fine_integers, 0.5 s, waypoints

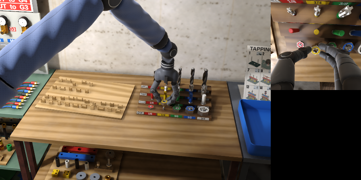R 89 -1112 79, 1 1 -100, -77 -64 -1, 22, tips 0 -25 176, 15 16 177, -15 22 178. Base. Camera -827 -118 967, 64 -56 -53, -66 -76 1
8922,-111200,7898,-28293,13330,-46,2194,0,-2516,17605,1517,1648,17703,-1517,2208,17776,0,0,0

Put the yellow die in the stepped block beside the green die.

8862,-111325,6953,-28510,13104,-78,734,0,-1303,17197,1517,1032,17483,-1517,1014,17383,2,-1,-1
